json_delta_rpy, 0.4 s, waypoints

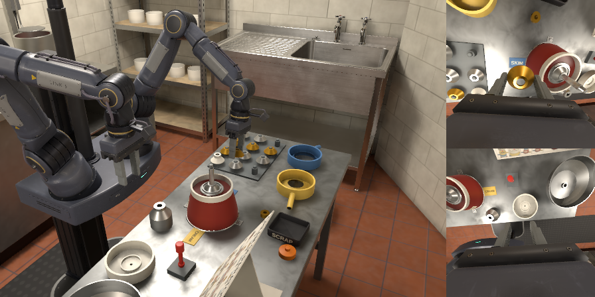R 402 -229 316, 0 0 -100, 1 -100 0, 40. L 487 210 176, 0 -20 -98, 1 -98 20, 57. Base. Camera 977 -809 839, -41 77 -50, 88 47 -1

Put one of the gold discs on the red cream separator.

{"right": {"position": {"x": 0.0, "y": -0.5, "z": -0.1}, "rotation": {"roll": -0.1, "pitch": -0.1, "yaw": 0.0}}, "left": {"position": {"x": -16.9, "y": -147.8, "z": 39.3}, "rotation": {"roll": -8.7, "pitch": -0.2, "yaw": -0.4}, "grip": 0.48}, "base": {"forward": -0.2, "left": 0.2, "turn_left": 0.0}}
